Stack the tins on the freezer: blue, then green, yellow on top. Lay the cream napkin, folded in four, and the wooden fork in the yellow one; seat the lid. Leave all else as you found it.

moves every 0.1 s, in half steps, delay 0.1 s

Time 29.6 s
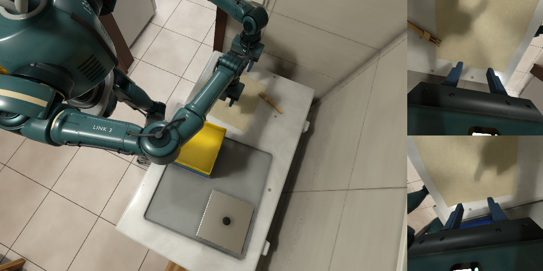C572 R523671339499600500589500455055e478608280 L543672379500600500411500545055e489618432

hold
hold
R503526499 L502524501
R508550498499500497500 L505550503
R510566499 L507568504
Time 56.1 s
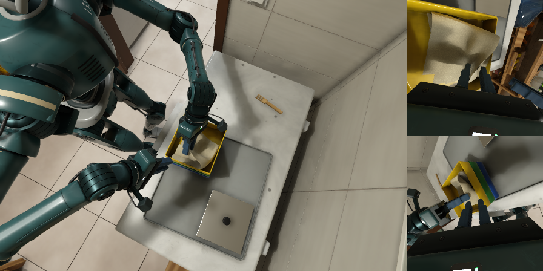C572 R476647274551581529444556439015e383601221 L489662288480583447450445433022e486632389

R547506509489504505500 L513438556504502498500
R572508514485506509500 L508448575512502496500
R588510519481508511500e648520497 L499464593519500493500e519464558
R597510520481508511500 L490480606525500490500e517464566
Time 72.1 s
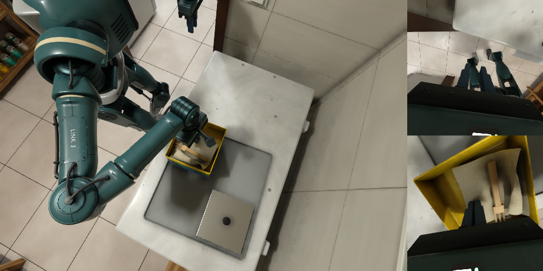C572 R496668299512599492445500416003e438606249 L494646403500600500462500407022e484604477

R496502502
hold
hold
R499488502
R501474506502498504500
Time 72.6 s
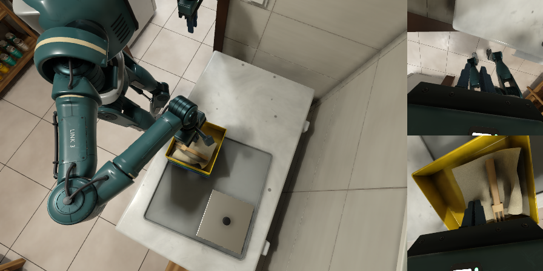C572 R495667300512599493446500416003e438605249 L494646403500600500462500407022e484604477

R510478521509498508500
R515492536514498512500
R514502538514498512500
R510504528512498508500
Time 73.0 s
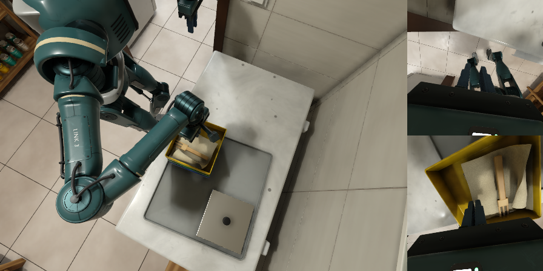C572 R497665305506600500448503415003e442606250 L494646403500600500462500407022e484604477

R506502516508498505500
hold
hold
hold
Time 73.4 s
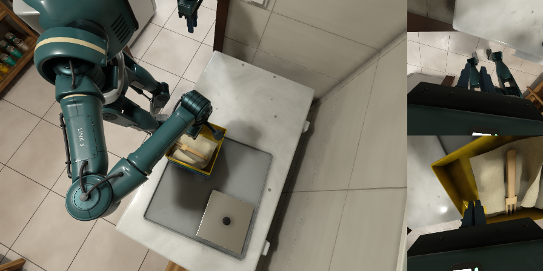C572 R499665308502600504449505414003e446606251 L494646403501600500462500407022e484604477

R496508499
R492516502
R492516502501502498500
R497512501
R498510499
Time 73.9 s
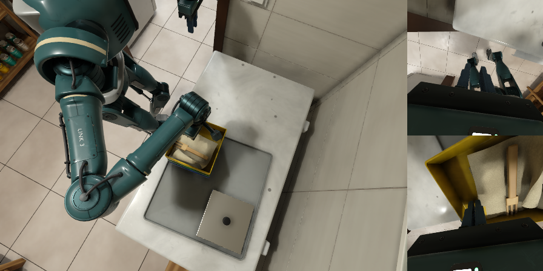C572 R497667308503600505448505415003e445606251 L494646403500600500462500407022e484604477

R500510500
hold
hold
hold
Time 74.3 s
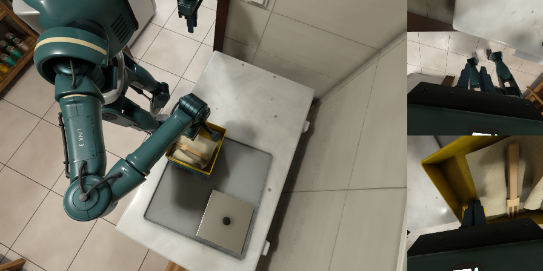C572 R497669308503600505448506415003e444607251 L494646403501600500462500407022e484604477

R492502504
R486502507
R482502510
R483502511
R488502507
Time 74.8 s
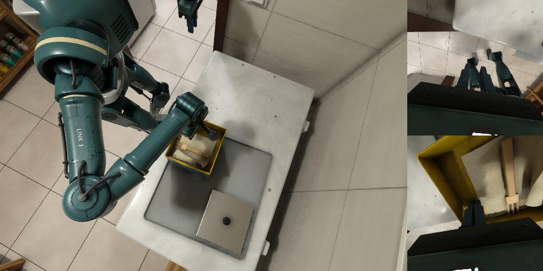C572 R495669309504600505448506415003e444607251 L494646403500600500462500407022e484604477

hold
hold
hold
R498478499
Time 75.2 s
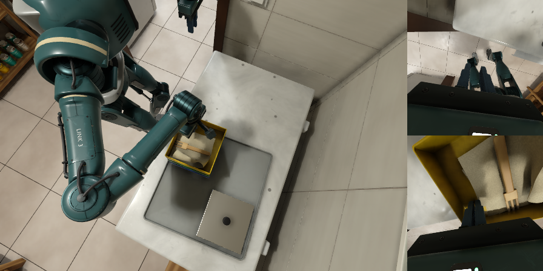C572 R494669310504600505448506415003e443607251 L494646403500600500462500407022e484604477

R500456500500498500500
R503444499500488500500
R504450498498474499540
R507466497498454499540
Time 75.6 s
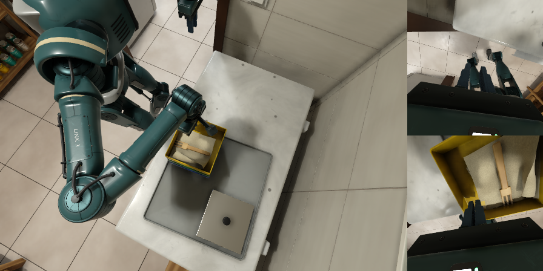C572 R494659309503600505456506410009e443605250 L494646403500600500462500407022e484604477

R509484497498438496540
R511496495498430496540
R511498495498428496534
R511500495498428496500
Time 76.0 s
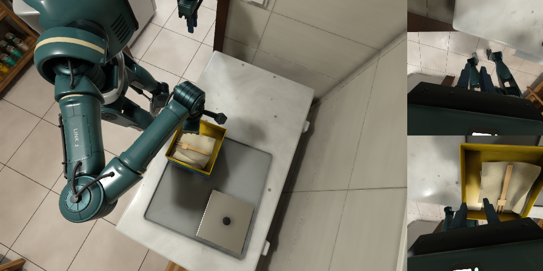C572 R496657309503600505495505400041e444605251 L494646403501600500462500407022e484604477

R509500497498428496500
R509500497498428496500
R511500495498428496500
R511500495498428496500
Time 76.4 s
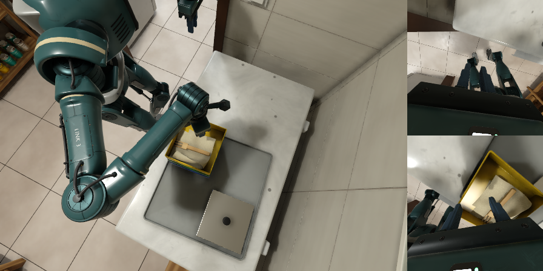C572 R498656308503600505546503411061e445605251 L494646403501600500462500407022e484604477

R511502495498428496500e504494501 Le502500501
R509502497498430496500
R509504497498434496500
R508514496498446496500
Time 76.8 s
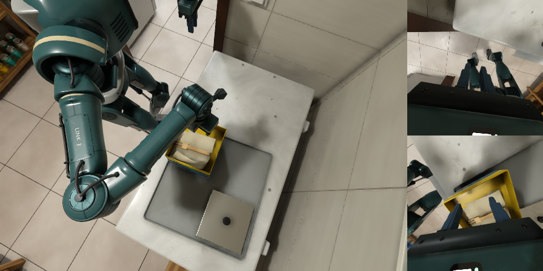C572 R500657307503600505584500445061e446605251 L494646403501600500462500407022e484604477

R507522497499460497500
R501528498500478500500
R500528500
R500520500
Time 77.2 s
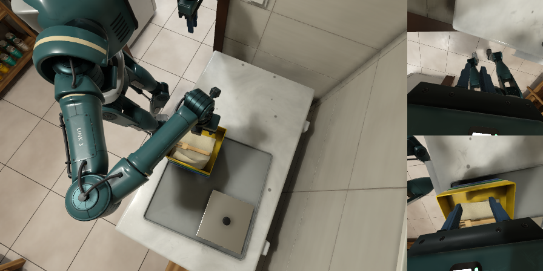C572 R501661306502600505595499467061e446606251 L494646403500600500462500407022e484604477

R500510500
hold
hold
hold
R502508504500504500500
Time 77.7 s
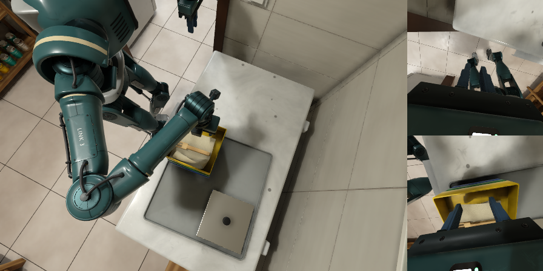C572 R501663306502600505594499467061e446606251 L494646403501600500462500407022e484604477

R503516507500506500500
R502516504
R500512500
R498512499
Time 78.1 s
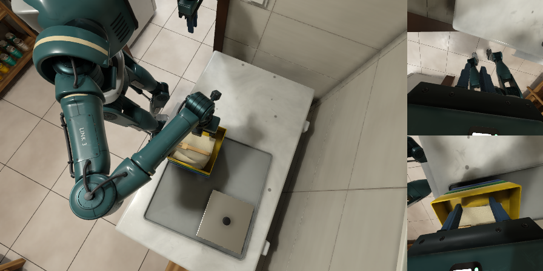C572 R501666307503600505594499465061e447607252 L494646403500600500462500407022e484604477

R498512496
R498510496
R499508497
R500506500
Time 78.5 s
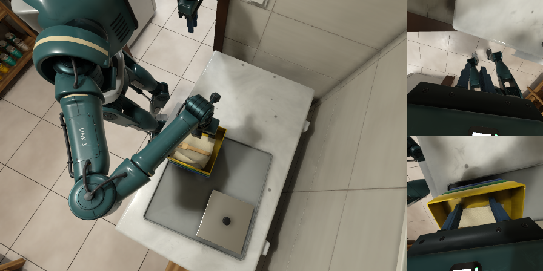C572 R501668306503600505593499465061e447607251 L494646403501600500462500407022e484604477

R500504500
R500504500
hold
R500504500500500500497
R500504500500500500496
hold
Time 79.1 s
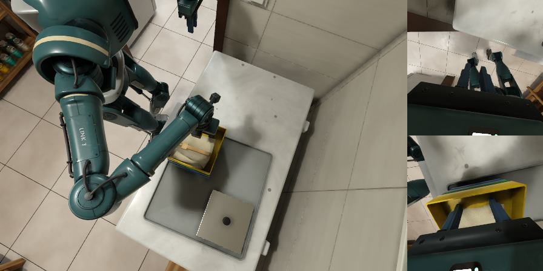C572 R501669306503600505594499465059e447607251 L494646403501600500462500407022e484604477

R500504500500500500503
hold
hold
hold
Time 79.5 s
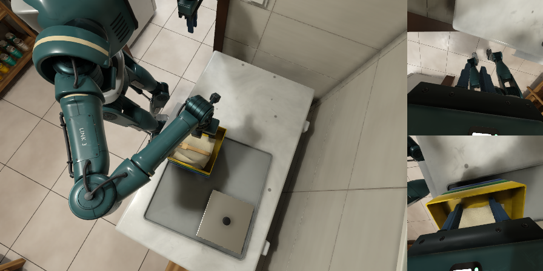C572 R501669306503600505593499464060e447607251 L494646403501600500462500407022e484604477

hold
R500506500500500500508
R503506499
R506506499499500502507
R507506497
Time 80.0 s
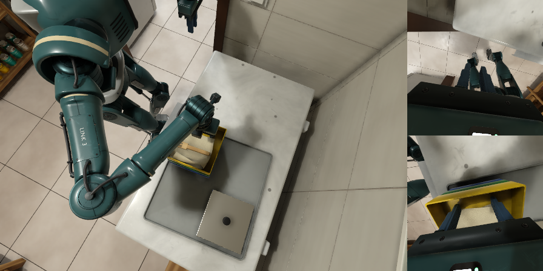C572 R501669306502600505593499464072e447607251 L494646403501600500462500407022e484604477

R508506496500500500508
R509506494
R509506497500500500507
R509506497
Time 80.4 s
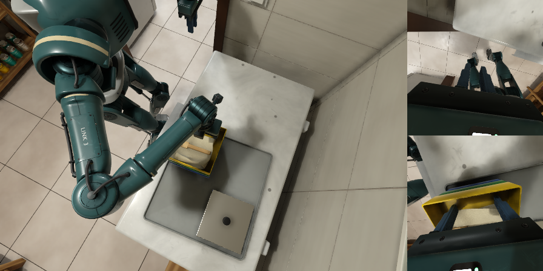C572 R503669306502600504593500464089e448607252 L494646403501600500462500407022e484604477

R507504497
R507504497
hold
hold
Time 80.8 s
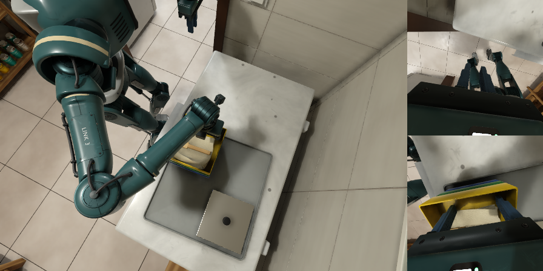C572 R504669305501600505593500464090e449607252 L494646403501600500462500407022e484604477

hold
R501486498
R500472500501500498483
R495472504
R489484505
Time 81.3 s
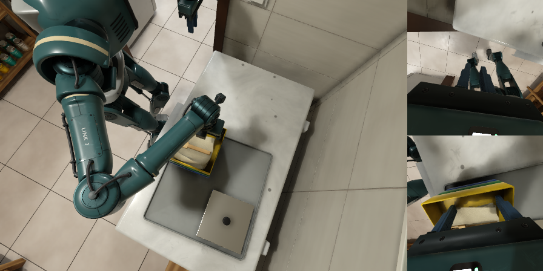C572 R504665305502600505593500464082e448607252 L494646403500600500462500407022e484604477

R491504503
R494518501
R498522499
R500516500
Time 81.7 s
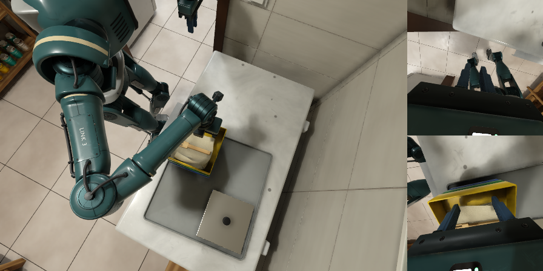C572 R503666306502600505593500464073e447607252 L494646403501600500462500407022e484604477

R500514500
R500512500
hold
hold
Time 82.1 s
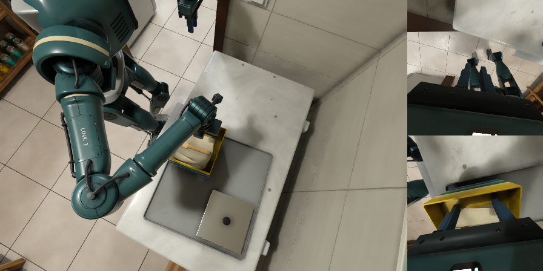C572 R503669306502600505593500464073e448607252 L494646403501600500462500407022e484604477

hold
hold
R500506500500500500504
R503506502
R505506503500500500505
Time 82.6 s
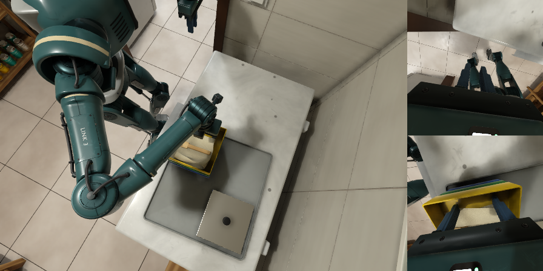C572 R503669306502600505593500464076e448607252 L494646403501600500462500407022e484604477

R507506504
R508506505500500500504
R508506505
R508504505500502500503
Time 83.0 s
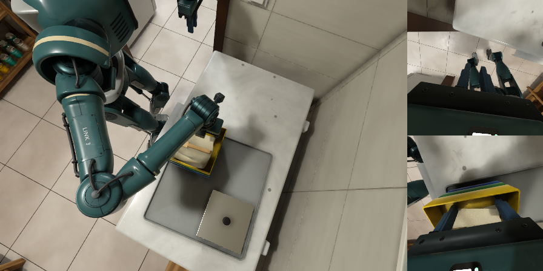C572 R504669307501600505594501465084e449608252 L494646403501600500462500407022e484604477

R509504504
R507504504499500497500
R505504503
R503502502
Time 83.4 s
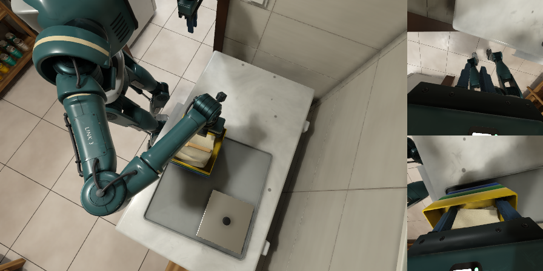C572 R505669308501600505593501464087e451608253 L494646403501600500462500407022e484604477

R498490499
R495474497
R493460496
R490456493498500499500
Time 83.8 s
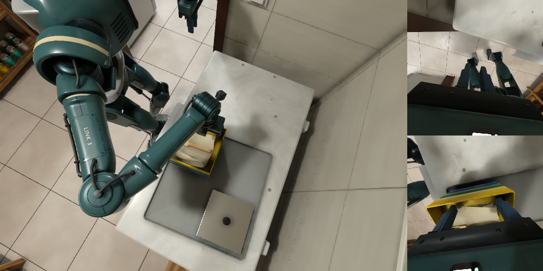C572 R505665307502600505593500464087e450608253 L494646403500600500462500407022e484604477

R488454490494500501500
R486456488493500503500
R489464488493500503500
R492476490
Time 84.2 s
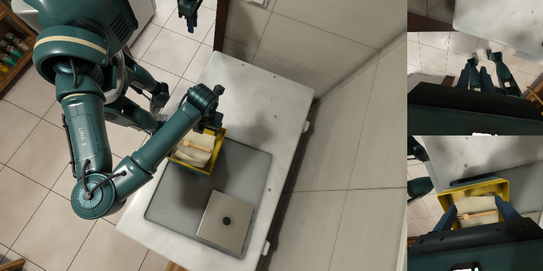C572 R502656305501600501593500464087e449606252 L494646403500600500462500407022e484604477

R496486495497500501500
hold
hold
hold
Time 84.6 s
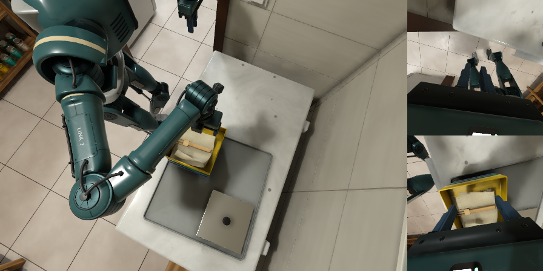C572 R501653304501600500593499464087e448605252 L494646403501600500462500407022e484604477

R508502474500508500468
R517502444500516500500
R528502418500524500500
R533502402500528500500
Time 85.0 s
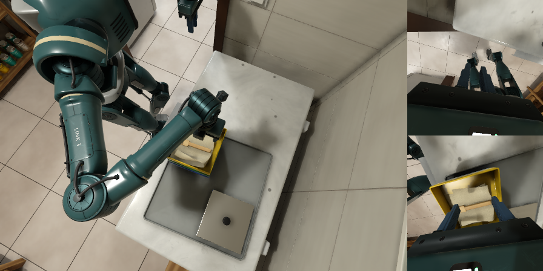C572 R503654297500600500590500457068e446605251 L494646403501600500462500407022e484604477

R535502392500532500500
R535502389500532500500
R536502390498532499500
R536500390498532499500
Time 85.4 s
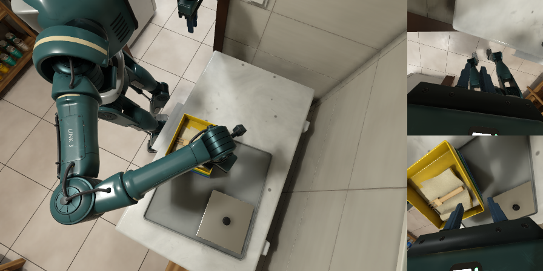C572 R510654275500600501579501438055e440604250 L494646403501600500462500407022e484604477

R535500392498532499500
R535502392500532500500
R535502392497532501500
R535504392497532501500e539502509
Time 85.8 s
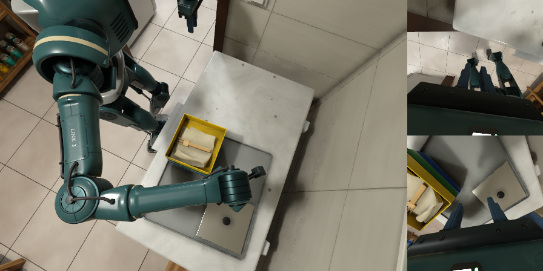C572 R518654252500600501562501421055e442605250 L494646403501600500462500407022e484604477

R536512394498532499500e547502512
R533526402498528499500e552504515
R523548432498520499500
R514564464498510499500
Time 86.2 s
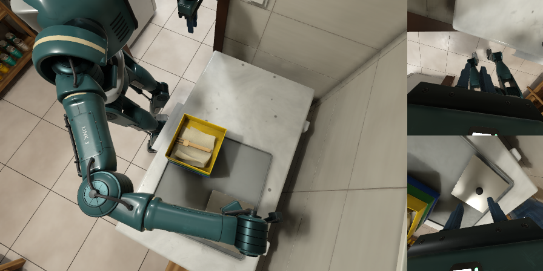C572 R524658231500600501544501410055e452605253 L494647403501600500462500407022e484604477

R506560487
R502544497
R502522501498500499500
hold
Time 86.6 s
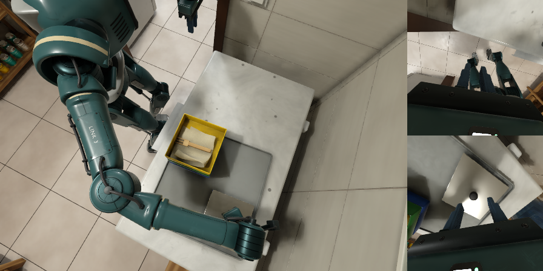C572 R525669228500600501541501409055e455608254 L494646403501600500462500407022e484604477

R502500501
hold
hold
R499522502500502500495
R498542503500504500500
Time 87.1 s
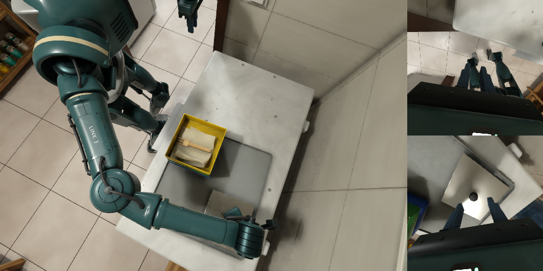C572 R525670229500600500541500409054e455609254 L494646403501600500462500407022e484604477

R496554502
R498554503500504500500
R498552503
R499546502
